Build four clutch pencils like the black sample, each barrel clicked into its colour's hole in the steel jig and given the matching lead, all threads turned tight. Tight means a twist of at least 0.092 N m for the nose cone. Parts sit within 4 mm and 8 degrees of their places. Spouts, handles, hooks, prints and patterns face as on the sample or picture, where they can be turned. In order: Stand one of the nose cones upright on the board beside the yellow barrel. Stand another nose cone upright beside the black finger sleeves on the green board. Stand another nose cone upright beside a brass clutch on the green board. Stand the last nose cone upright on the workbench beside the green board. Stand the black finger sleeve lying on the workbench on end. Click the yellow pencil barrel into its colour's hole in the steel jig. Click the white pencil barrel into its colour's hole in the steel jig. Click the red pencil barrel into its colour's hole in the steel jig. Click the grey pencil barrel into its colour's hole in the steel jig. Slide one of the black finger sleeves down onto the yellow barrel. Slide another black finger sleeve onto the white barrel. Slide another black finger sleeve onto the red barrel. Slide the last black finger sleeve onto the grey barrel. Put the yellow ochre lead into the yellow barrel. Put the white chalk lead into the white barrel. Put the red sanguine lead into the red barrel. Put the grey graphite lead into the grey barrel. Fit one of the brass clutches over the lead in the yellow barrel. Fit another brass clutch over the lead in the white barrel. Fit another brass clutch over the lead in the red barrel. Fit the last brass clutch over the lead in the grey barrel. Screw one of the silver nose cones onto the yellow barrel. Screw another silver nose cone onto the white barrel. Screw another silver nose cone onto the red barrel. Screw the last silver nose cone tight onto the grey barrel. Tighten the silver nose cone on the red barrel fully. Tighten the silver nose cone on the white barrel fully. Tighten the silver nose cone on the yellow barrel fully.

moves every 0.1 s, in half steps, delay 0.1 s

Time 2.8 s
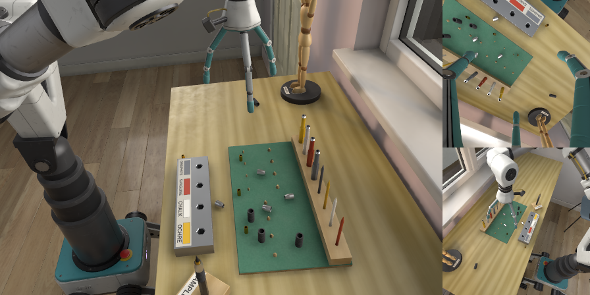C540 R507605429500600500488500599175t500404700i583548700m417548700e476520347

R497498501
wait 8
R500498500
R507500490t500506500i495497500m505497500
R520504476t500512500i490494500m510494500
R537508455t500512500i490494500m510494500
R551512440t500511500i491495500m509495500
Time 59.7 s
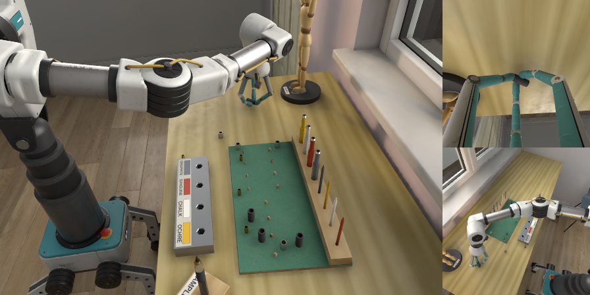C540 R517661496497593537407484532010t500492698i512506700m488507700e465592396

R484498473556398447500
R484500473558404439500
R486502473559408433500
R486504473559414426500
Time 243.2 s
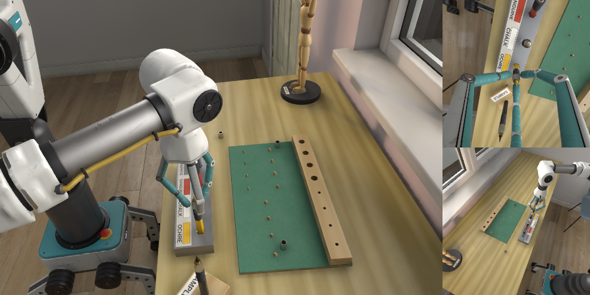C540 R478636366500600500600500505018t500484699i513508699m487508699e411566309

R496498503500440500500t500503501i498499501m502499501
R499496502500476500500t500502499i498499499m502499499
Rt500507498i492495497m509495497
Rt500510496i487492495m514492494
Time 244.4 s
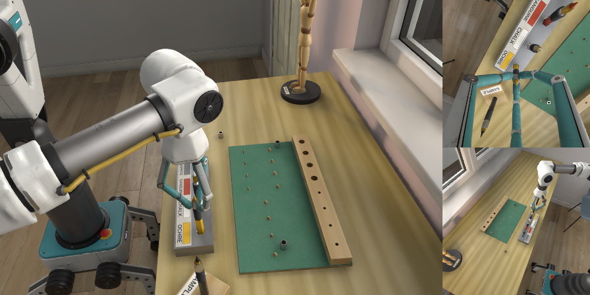C540 R478636367500600500600500493011t500488699i511505699m490506699e411567309

R497496501500646500500
R496496503501648498500i484493494m513490494
R497498501501648498500
R498498504500648500500
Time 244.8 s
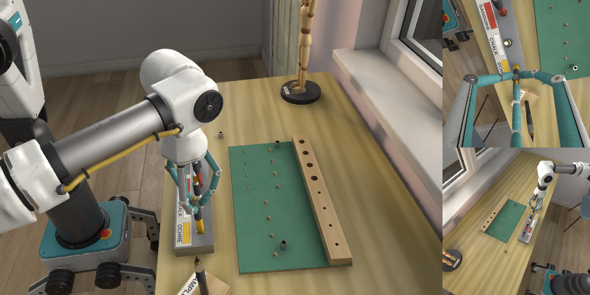C540 R478636366500600500562500422011t500488699i511505699m490506699e411567309

R498498504500648500500
R498496504500648500500e500496500
R497496501500648500500
R497496501500646500500
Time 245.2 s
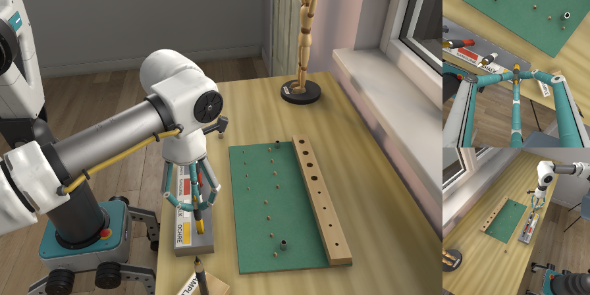C540 R478636367500600500483500401011t500488699i510506699m490506699e411566309

R497498501500646500500
R498498504500648500500
R498496504498648499500
R498496504498648499500
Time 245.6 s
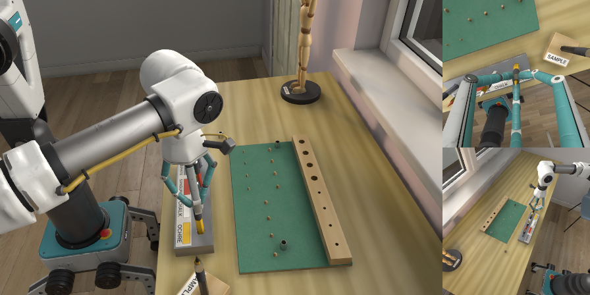C540 R478636367500600500416500446011t500488699i510506699m490506699e411567309

R499498502500648500500e496496498
R499498502500648500500
R497496501500648500500
R497498501500646500500
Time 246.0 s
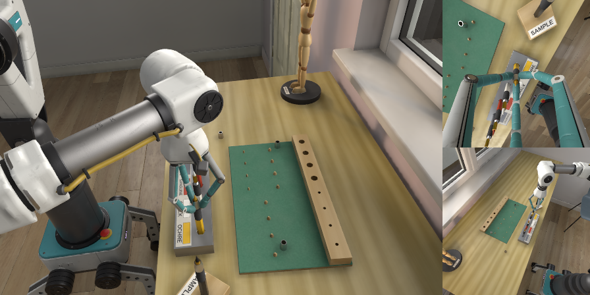C540 R478636367500600500404500527011t500488699i510506699m490506699e411566309

R497498501500646500500
R497498501500648500500
R497498501500648500500
R499496502500648500500e498496499
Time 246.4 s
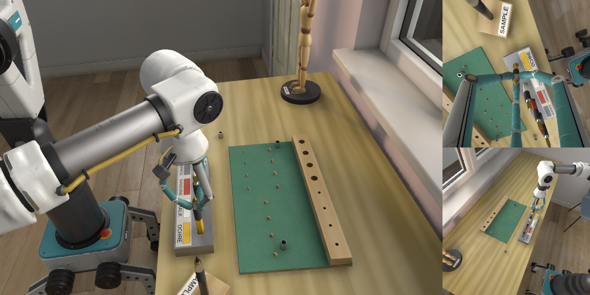C540 R478636367500600500455500589011t500488699i510506699m490506699e411567309

R499496502498648499500
R499496502500648500500
R498498504500640500500
R496498503500600500500
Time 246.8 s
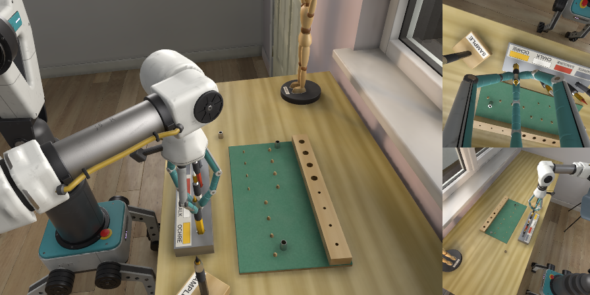C540 R478636367500600500536500593011t500488699i510506699m490506699e411567309

Rt500508498i489495496m510493496
R496496503500514500500t500503499i496498499m504497499
R497496501500486500500t500499500i501500500m499500500
R497496501500442500500t500499500i501501500m499501500
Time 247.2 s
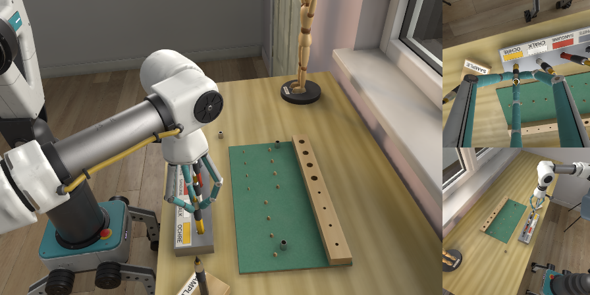C540 R478636367500600500563500577012t500487699i511506699m489506699e411567309

R497496501500396500500t500498500i502501500m499501500
R499496502500364500500t500498500i502501500m499501500
R499496502500350500500t500495500i504502500m496503500e498496499
R499496502498346499500t500496500i504502500
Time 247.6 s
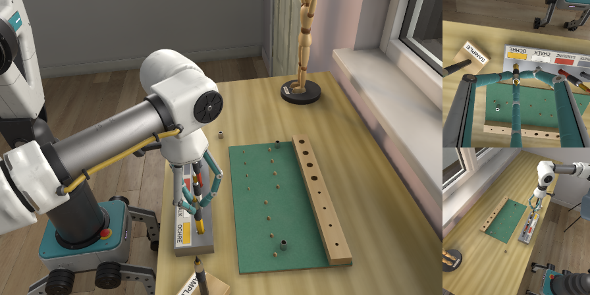C540 R478636367500600500512500599017t500484699i513507699m487507699e411567309

R496496503498344499500i503502500m496502500
R496498503500342500500t500499500
R496498503500342500500
R499498502500342500500
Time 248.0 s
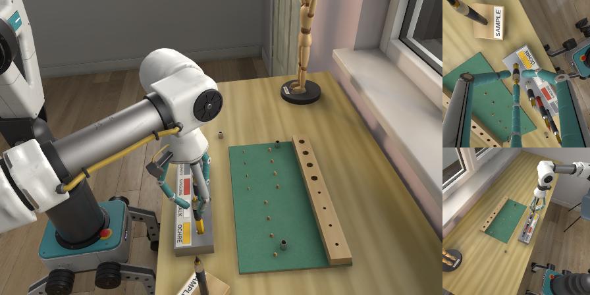C540 R478636367500600500431500572026t500481699i517509699m483510700e411567309

R499498502500344500500
R497496501500344500500e496496498
R497498501500344500500
R497496501500342500500
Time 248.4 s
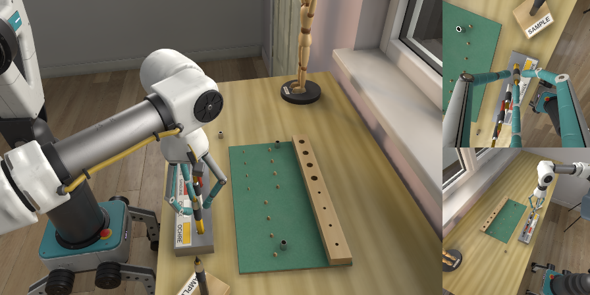C540 R478636367500600500400500492026t500480699i517509699m483510700e411567309

R496498503500342500500
R498498504500344500500
R498498504500344500500
R499496502500344500500e498496499
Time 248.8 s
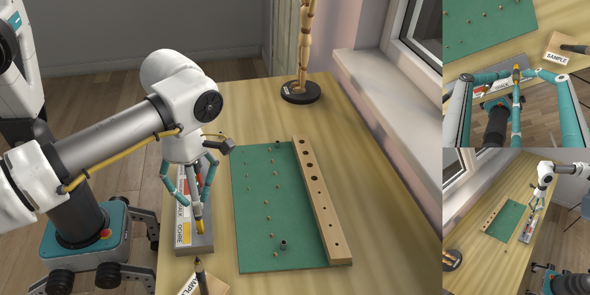C540 R478636367500600500443500418026t500480699i517509699m483510700e411567309

R497496501500342500500
R497496501500342500500
R497498501500342500500
R499498502500344500500
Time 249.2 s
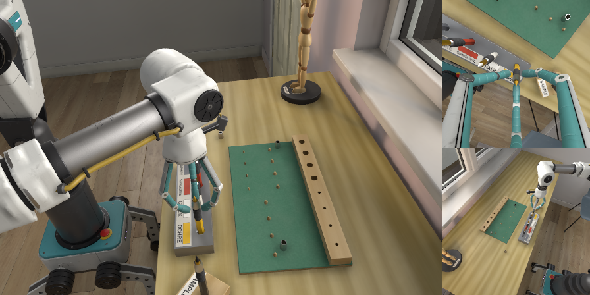C540 R478636367500600500529500404026t500480699i517509699m483510700e411567309

R497498501500344500500t500502500i499500500m502499500
R497498501500344500500t500503500i496498499m505497499
R497496501500342500500t500501500i499499500m501499500e496496498
R498496504500342500500t500503499i495497499m505497499
